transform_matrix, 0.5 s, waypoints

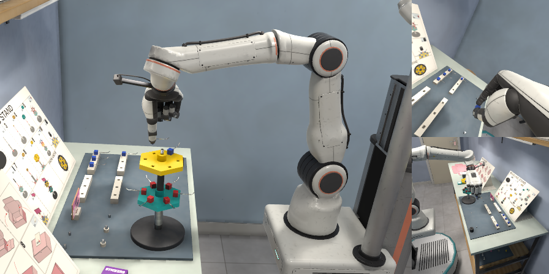R 561 -88 197, 1 -4 -100, -1 -100 4, 0, tips 21 52 177, 23 81 178, 9 64 89, -14 60 80, -31 59 72. Base. Camera 543 1111 721, -11 -91 -40, -99 8 9
matrix: 1.000 -0.010 0.012 0.561 -0.009 -0.999 -0.039 -0.088 0.013 0.039 -0.999 0.197; gripper: 0.000; thumb: 0.021 0.052 0.177; index: 0.023 0.081 0.178; middle: 0.009 0.064 0.089; ring: -0.014 0.060 0.080; little: -0.031 0.059 0.072
base: 0.000 0.000 0.000

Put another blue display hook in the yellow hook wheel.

matrix: 1.000 -0.018 -0.007 0.510 -0.018 -0.999 -0.032 0.065 -0.006 0.032 -0.999 0.298; thumb: 0.022 0.062 0.173; index: 0.024 0.072 0.175; middle: 0.009 0.064 0.088; ring: -0.014 0.061 0.080; little: -0.030 0.059 0.072
